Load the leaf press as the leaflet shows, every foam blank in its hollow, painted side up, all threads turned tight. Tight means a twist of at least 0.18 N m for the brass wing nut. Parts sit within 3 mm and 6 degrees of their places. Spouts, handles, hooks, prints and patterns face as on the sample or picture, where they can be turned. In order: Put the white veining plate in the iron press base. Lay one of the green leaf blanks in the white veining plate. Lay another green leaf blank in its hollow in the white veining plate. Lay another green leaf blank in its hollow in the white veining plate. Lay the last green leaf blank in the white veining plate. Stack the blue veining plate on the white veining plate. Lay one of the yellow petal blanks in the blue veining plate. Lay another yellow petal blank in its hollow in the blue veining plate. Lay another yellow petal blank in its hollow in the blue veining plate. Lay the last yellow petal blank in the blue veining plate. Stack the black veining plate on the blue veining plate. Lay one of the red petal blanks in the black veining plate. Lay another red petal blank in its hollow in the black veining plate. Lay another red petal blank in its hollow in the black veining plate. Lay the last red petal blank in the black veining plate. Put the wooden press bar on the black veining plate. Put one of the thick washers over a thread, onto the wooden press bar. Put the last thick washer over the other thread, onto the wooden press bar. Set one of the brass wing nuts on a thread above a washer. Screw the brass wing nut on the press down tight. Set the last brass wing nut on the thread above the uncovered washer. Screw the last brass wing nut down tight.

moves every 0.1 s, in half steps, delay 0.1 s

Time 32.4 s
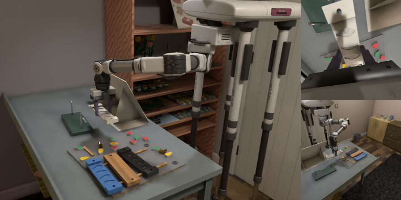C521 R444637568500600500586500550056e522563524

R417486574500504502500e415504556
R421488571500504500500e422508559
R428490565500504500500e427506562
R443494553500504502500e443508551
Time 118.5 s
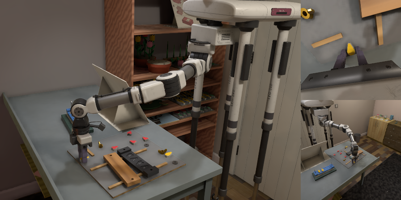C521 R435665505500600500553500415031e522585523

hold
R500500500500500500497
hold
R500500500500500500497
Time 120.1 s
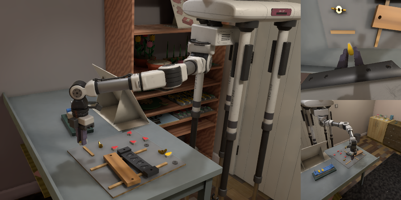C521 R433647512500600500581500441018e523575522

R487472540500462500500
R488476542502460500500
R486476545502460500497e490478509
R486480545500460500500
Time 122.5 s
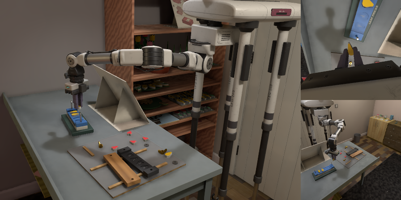C521 R417630568500600500546500589016e503560539

R487502547500462500500
R487506547500462500500e476496527
R485510547502462500500e480498526
R486514545500460500500e480500526
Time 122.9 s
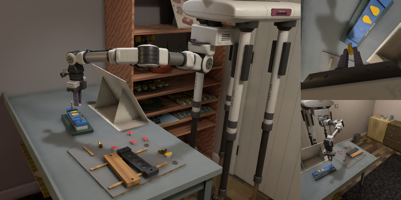C521 R415631576500600500523500597016e499560543

R488520544500460500500e478504526
R488526542500460500500
R489532538500460500500
R490540533500462500500
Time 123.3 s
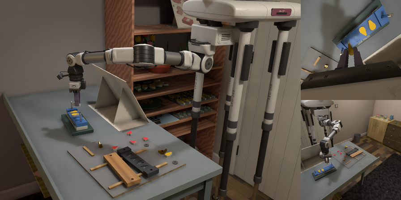C521 R412636586500600500491500600016e494562549

R492544527500462502500
R494550518500460502500
R497554513500462500500e489518513
R498552509500466500500
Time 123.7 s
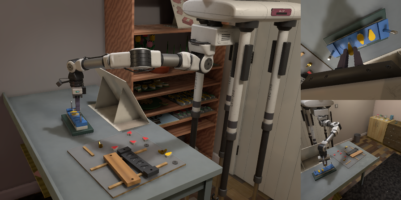C521 R411646590500600500464500593016e491566552

R499546504500474500500
R499530502500484500500
hold
R500500500
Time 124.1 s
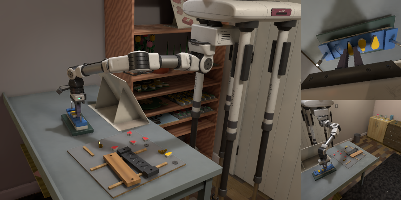C521 R411653591500600500452500588016e490569553

hold
hold
hold
R500506500
R500510500500502500500
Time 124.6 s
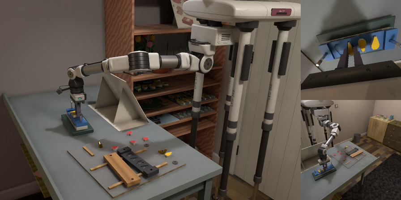C521 R411652591500600500453500588016e490569553

R500512500
R500510500
R500508500
hold
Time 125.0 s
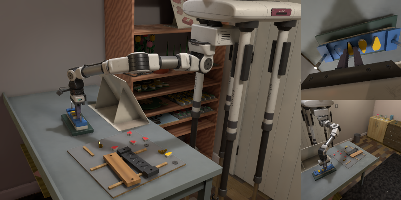C521 R411655591500600500453500588016e490571554

hold
R500500500500500500509
hold
hold
hold
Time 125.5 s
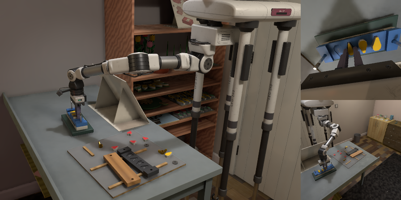C521 R411655591500600500453500588026e490571554

hold
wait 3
R500478500
R501452498500498500500
R510424489500496500500e517450485
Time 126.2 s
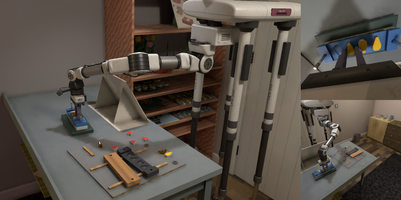C521 R411652591500600500453500588025e490569553

R521412476500494500500e527442475
R538418455500494500500e545440456
R555440439500494500500
R571468429500494500500
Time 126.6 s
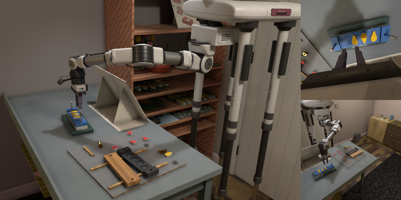C521 R416636585499600500450500587025e499557545

R579490427502494500503e576472432
R585504427501494498500e579476437
R585510429500492498500e581480443
R588514433500492498500e583486446
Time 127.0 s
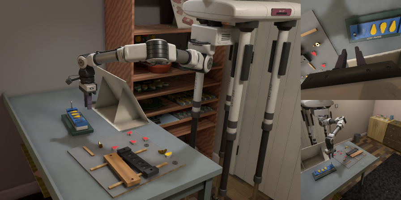C521 R430633571499600501447499585026e511553534

R591514434500494500500e585484452
R592514438500494500500e591500451
R592512440500492498500e597516449
R593512442501492498500e599516457
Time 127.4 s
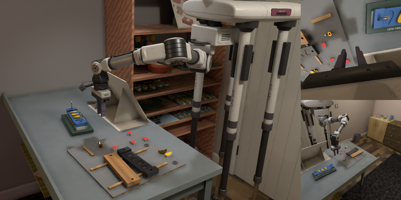C521 R449636558499600500443499582028e529550523

R595512441500494498500e599498469
R595510443500494500500e600488479
R596510447500492500500
R598512447500492500500
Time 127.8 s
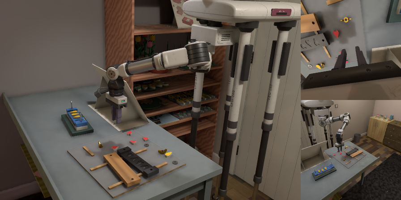C521 R468638546499600500438500579028e549551516

R599512449500494498500e607514490
R599512449500494498500e612528493
R597514451500494500500e610520503
R599518451500492500500e605506515
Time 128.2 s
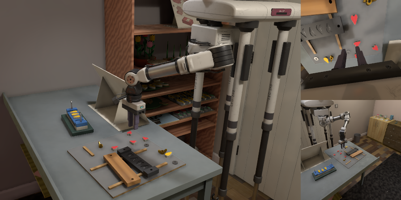C521 R488641535499600500435500576028e572553514

R598522453500492500500e598502521
R598526455500494498500e595504524
R595532458500494498500e589504527
R587544462502494500500e575512527
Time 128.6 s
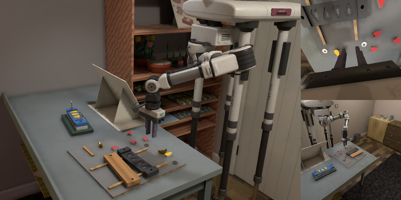C521 R508645525499600500431500572028e593555518

R576552467500494500500
R550552477500496500500
R528546487
R509528496
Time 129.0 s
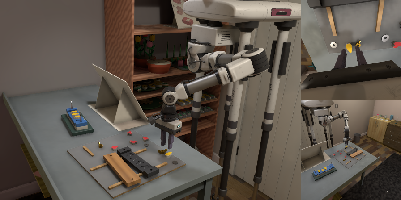C521 R523655518499600500428499570028e606558522

R503510497500498498500
R500500500
hold
hold
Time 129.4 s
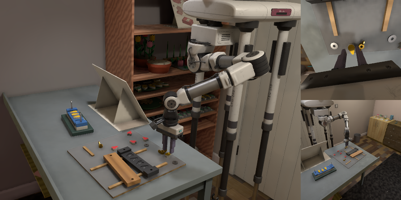C521 R525658517500600500428500569028e607560522

R500504500
R500508500
R500510500
R498510500
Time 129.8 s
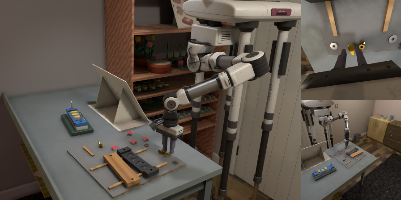C521 R525660518500600500427500569028e606561522

R500512500
R500512500
R500512500
R500512502
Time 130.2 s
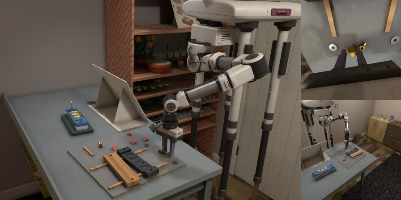C521 R525662518500600500428500569028e606563521

R500512502
R500512500
hold
R500504500
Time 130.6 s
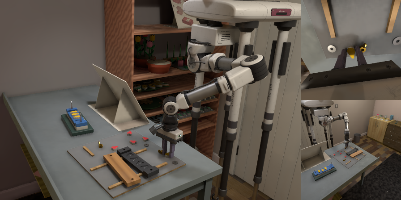C521 R525664518500600500428500569028e606564521

hold
hold
R500500500500500500497
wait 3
R500500500500500500497
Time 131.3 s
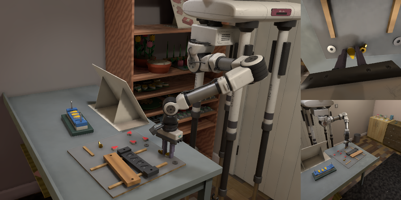C521 R525665518500600500428500569025e606565521

hold
R500500500500500500497
hold
R500500500500500500497
R500500500500500500497
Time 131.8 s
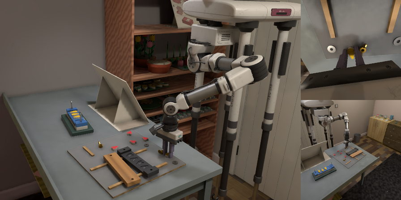C521 R525665518500600500428500569021e606565521

R500500500500500500497
hold
R500500500500500500497
R500496500
R498478500500500500497
R496456501500502500500e504468507
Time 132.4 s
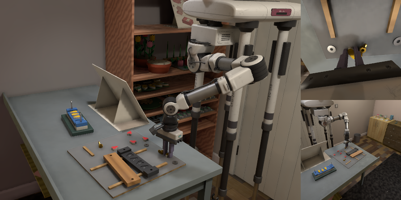C521 R525664518500600500427500569018e606564521

R476436510500504500497e490458502
R452426522500506500500e468458494
R426436535500510500500e442470482
R412452543500510500497e421482474
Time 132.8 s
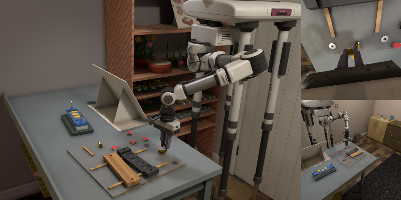C521 R520653520500600500429500571017e603557521

R404466546500510500500e406494472
R402472547500510500500e403496475
R401480549500510500500e398502478
R399484550500510500500e395504483
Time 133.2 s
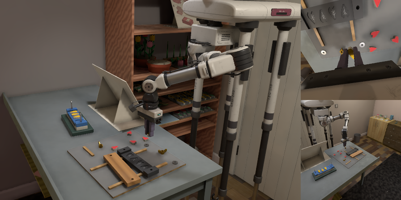C521 R499644530500600500435500576017e580555515

R400488552500512502497e394506489
R401488551500512502500e394504497
R402488553500510500500
R402488553500510500500
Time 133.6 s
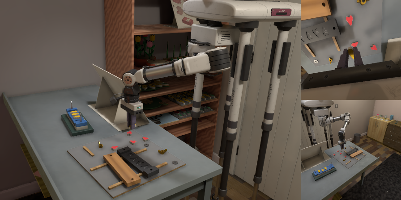C521 R481641540500600500441500581017e564556513

R400488554500512500500
R402488553500512502500e400510521
R402488555500512502500e400504529
R405488557500510500500e402506535
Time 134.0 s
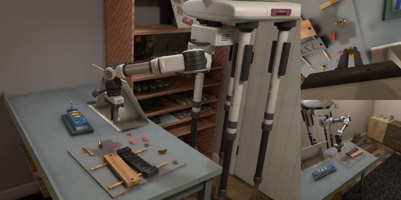C521 R458639552500600500448500585016e536558518

R405488557500510500500e403510541
R403488557500510502500e406512546
R403488557500512502500e410512551
R405488559500512502500e410510560
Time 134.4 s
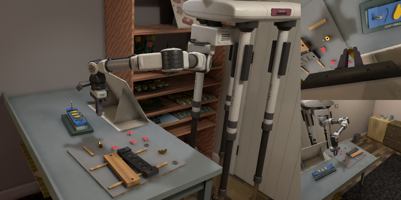C521 R441636563500600501454500589016e521560525

R408488560498510500500
R409490558498510500500
R422504550500510502500
R438524540500508502500
